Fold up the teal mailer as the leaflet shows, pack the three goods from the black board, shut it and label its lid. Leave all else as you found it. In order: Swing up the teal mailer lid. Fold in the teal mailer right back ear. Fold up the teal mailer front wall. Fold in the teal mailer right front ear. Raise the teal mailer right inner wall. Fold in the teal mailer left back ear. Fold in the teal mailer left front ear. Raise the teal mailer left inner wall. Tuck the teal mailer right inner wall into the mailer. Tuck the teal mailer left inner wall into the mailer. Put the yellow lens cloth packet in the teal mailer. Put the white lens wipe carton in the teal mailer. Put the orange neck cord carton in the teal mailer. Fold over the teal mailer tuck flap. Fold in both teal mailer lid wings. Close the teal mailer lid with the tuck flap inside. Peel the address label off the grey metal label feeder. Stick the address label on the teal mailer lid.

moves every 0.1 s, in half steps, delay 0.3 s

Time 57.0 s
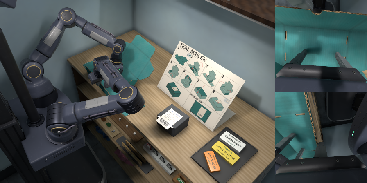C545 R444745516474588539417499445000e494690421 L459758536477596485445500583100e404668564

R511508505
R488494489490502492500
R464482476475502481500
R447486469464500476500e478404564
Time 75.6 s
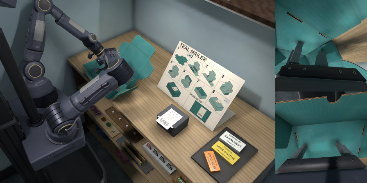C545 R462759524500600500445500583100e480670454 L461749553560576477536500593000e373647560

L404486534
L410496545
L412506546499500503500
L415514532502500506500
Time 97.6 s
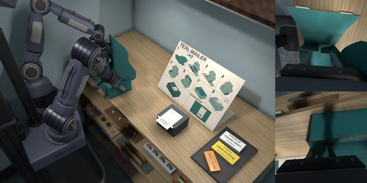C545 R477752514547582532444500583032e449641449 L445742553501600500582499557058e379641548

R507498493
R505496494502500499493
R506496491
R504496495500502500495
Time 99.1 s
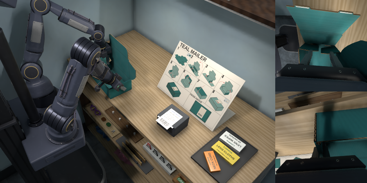C545 R479752512548582532444500583009e450640447 L445742553501600501582499558058e379641548

R497542499498502501508
R497542499
R497538499
R497538499
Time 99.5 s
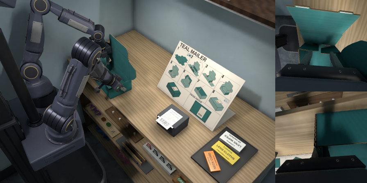C545 R479754512549581533444500583009e451641449 L445742553501600501582499557058e380641548

hold
R501528502502500496500
hold
R503524501
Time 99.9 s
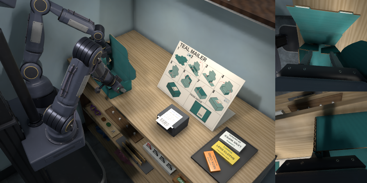C545 R478756512546584531444500583010e451642450 L445742553501600501582499557059e380641548

hold
hold
hold
R501512502503500493506 L498494497
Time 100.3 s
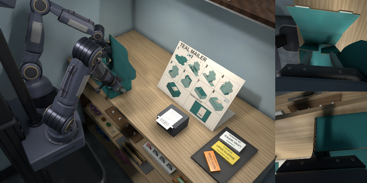C545 R478756512546583531444500583010e451642450 L445742553501600501582499558059e380641548

R501502502 L498478497
R501498502 L499466498
R504498499504502495500 L498464497500498500500
R513500484 L498460487502484496500
R525500469 L499456474504468492500
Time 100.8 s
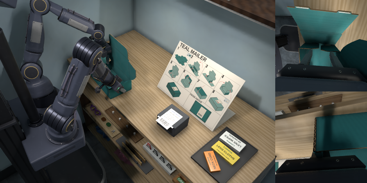C545 R478755512545583531443500582010e451642449 L445740552500600500582500557059e377641547

R526502460 L500456468506464491500
R526502463 L500462471504468492500
R516502474 L499476481501480494500
R508502487 L499488491501490497500
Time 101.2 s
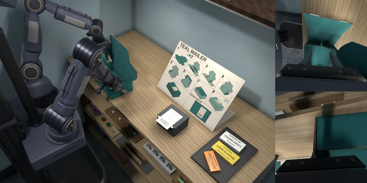C545 R481755508546583531444500583009e452641445 L445730549504600502572495570059e372637543

R505502494
hold
hold
hold
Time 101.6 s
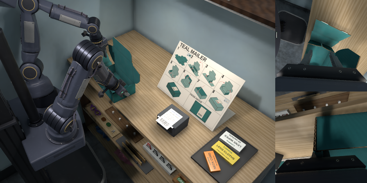C545 R484755504546583531445500583009e452641443 L445726546507600505561492579059e369636541

hold
hold
L498500497
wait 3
B500496501
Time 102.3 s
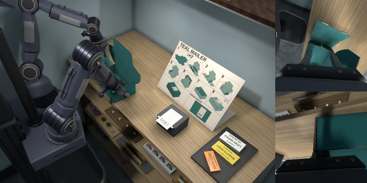C545 R484755504546583531445500583009e452641443 L445726546507600505561492578059e369636541

B501485505
B502470510
B503457514
B503448517
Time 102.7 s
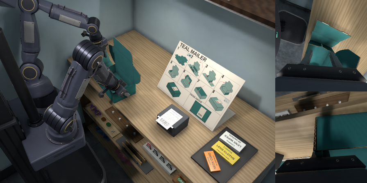C545 R485755503546583531444500583009e454641441 L446726544507600504561492579059e370636539

B503445518
B503447517
B503454515
B502467511
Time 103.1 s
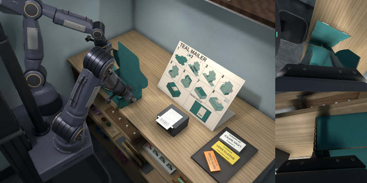C545 R496755490544583533440499580009e468641428 L455726530507600505557492582059e380636522

B501482506
hold
hold
hold
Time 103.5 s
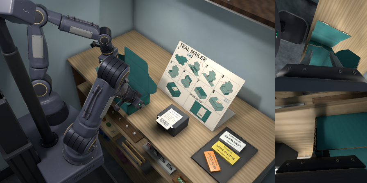C545 R505755482542583535438499578009e478641420 L463726520506600506554492584059e387636510

hold
hold
hold
hold
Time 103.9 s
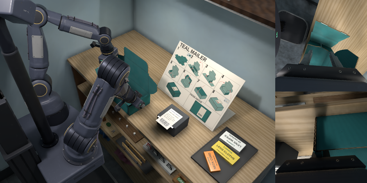C545 R505755483543583535437500577009e478641420 L462726521507600505554492584059e387636510

R499498498500500500500
Le496508519
Le494512533
Le493514536
Le494516533
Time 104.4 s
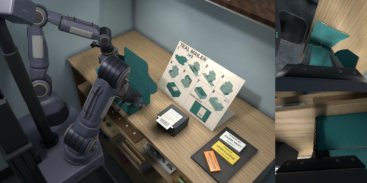C545 R505755482542584535437500577009e478641419 L462726521506600505554492584059e386637512

Le494518533
Le497518534
Le496520537
Le497522538
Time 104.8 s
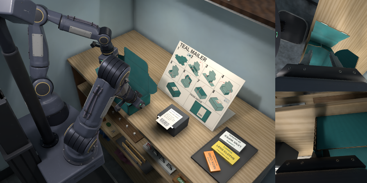C545 R505755482542584535437500578009e478641419 L462726521506600505554492584059e385640519

Le497526538
Le498528540
Le501532543
Le501536548
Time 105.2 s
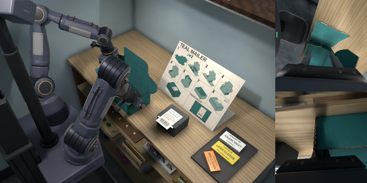C545 R505755483542584535437500577009e478641419 L462726521506600505554492584059e384645527

R500500500 Le503542547
Le506548547
Le506540537
hold
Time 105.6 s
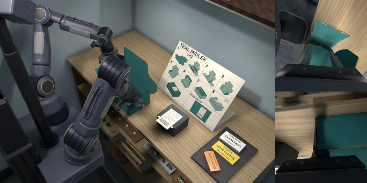C545 R505755482542584535437500577009e478641419 L462726521507600505554492584059e384652537

hold
R500498500502500499540
R500490500502500499540
R502482499500500500540
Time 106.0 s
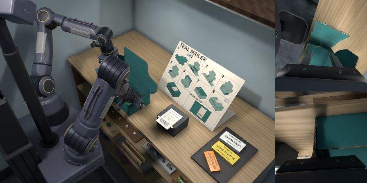C545 R505755483542584535437500577009e478641419 L462726521507600505554492584059e384657541

R499482498493500507540e499494484
R496486498485500517540e514502478
R493490497481498522539e530510477
R487494499478498527500e540520487
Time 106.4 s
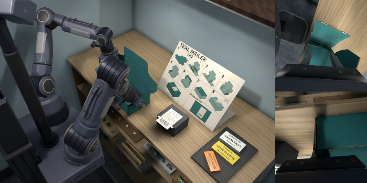C545 R505753483541584534437500577023e477640417 L462726521506600505554492584059e384657541

R479498505472500534500e547528504
R475502510472500536500
R476504511470498538500
R480506509470498538500
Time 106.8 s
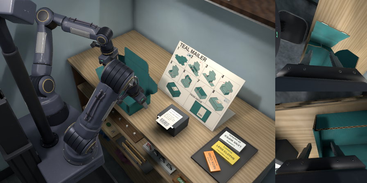C545 R503751483525595520436500577070e485643414 L462726521507600505554492584059e384657541

R480510509471500535500
R487522506481500522500
R494532502 L496496501500496500491
R499532496498500501500 L484476519496474498500
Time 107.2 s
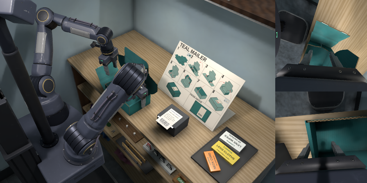C545 R499753485497600498436500577070e494652422 L462726521507600505554492584059e384657541

R498524497 L467456540491448494500e442476479
R499512498 L463460549484438487500e424478477
R499510498 L468480549474438479500e416486477
L472494548470440477500e421490477
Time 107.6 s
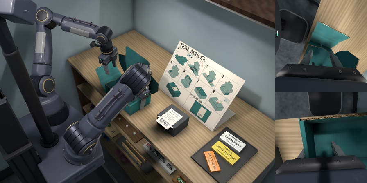C545 R497758486489599492436500577069e497656426 L460723524507600504543493590050e378654539

L473496550470440474500e425492472
L474496547471442476500e432492469
L472500544470442477500e439496471
L475512541465448478500
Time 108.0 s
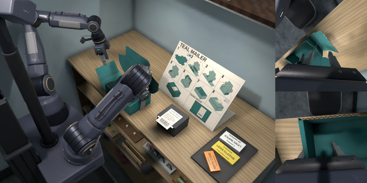C545 R497759486489599493436499577069e497656426 L453719535523597491496510599050e360651533

L477528540459454479500
L479550534448464480500
L484570526442474482500
L494580512455486487500
